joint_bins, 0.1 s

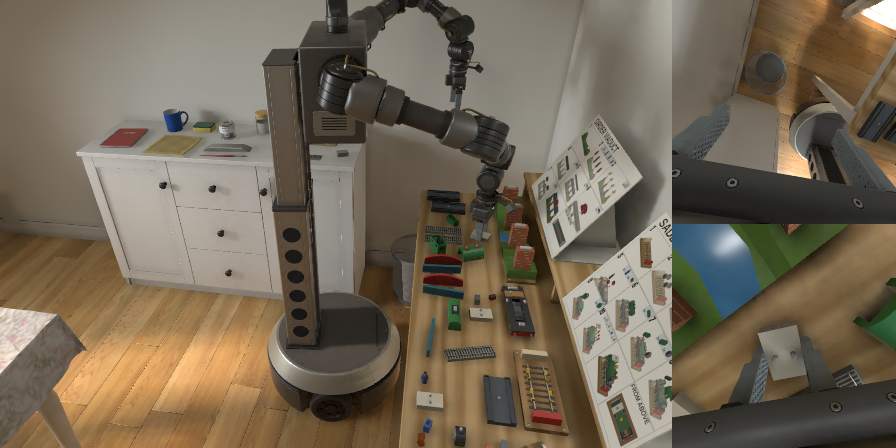R joints 74 10 -116 75 -59 -8 6, 509 -117 816, -1 0 -100, -49 -87 0, 35. L joints -56 131 32 106 -55 13 140, 482 440 1059, 0 0 -100, 0 -100 0, 110. Torso joints 856. Base. Camera 137 -1453 1716, -6 84 -54, 100 6 -3

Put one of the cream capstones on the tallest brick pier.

133 129 131 135 123 128 132 0 128 128 128 128 128 128 128 255 128 128 128 128
